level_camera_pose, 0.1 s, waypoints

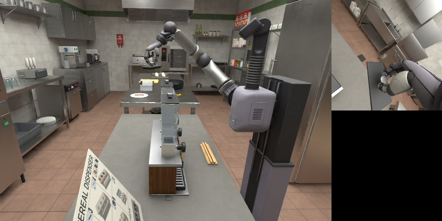R -73 86 1043, 0 100 0, -99 0 -13, 16, tips 12 25 104, 20 53 105, 5 54 105, -9 35 47. Base. Camera 563, 1 33 94, 100 -2 0
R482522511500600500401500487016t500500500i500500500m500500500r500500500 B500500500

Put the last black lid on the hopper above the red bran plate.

R490522487500600500407500464002t502513496i499493498m500494497r500500501
